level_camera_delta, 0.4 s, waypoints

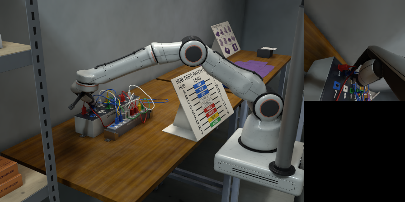R -278 565 1450, 29 77 57, -70 -23 67, 0, tips 15 52 176, 23 76 177, 9 64 89, -14 61 79, -31 60 72. Base. Camera 1560, 0 36 93, 100 -1 0

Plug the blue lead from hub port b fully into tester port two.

R500501500490500506500t507517495i503487495m500499500r500500500l501500500 B500500500
